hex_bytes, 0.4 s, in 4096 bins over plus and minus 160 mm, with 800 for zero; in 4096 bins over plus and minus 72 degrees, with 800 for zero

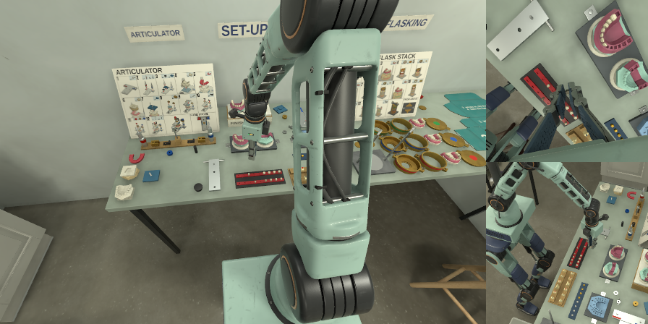R 37 591 500, 0 100 1, 25 -1 97, 10. Base. Camera 674, 0 79 61, 100 0 0

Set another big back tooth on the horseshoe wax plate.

AD9B2B7A18037FDC0DEEF800800800
